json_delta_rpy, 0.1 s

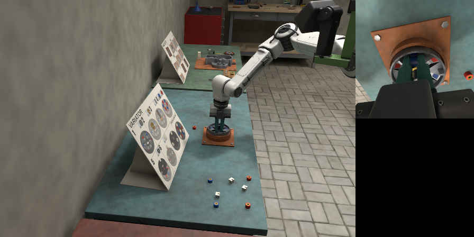R 837 -33 58, 0 0 -100, 93 37 0, 13. Base. Camera 362 1235 799, 43 -78 -46, -87 -49 1

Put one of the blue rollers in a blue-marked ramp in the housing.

{"arm": {"position": {"x": 0.1, "y": 0.0, "z": 0.9}, "grip": 0.30}}
